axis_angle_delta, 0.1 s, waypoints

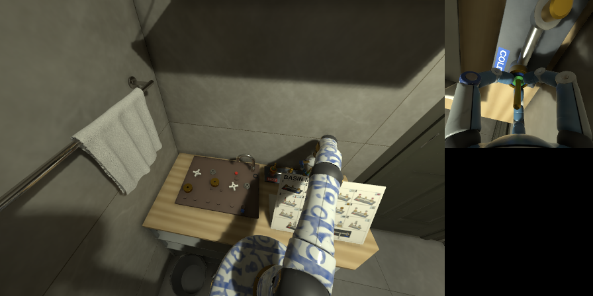R 654 -241 64, -4 2 -100, 99 -16 -4, 19, tips 0 -18 132, 15 8 132, -16 9 132. Base. Camera 20 165 834, 70 13 -71, 18 -98 0

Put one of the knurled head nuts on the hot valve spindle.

position: -0.1 0.0 0.0; gripper: 2.3; thumb: 0.0 -0.1 0.0; index: 0.3 0.2 0.0; middle: -0.1 0.0 0.0
base: 0.0 0.0 0.1
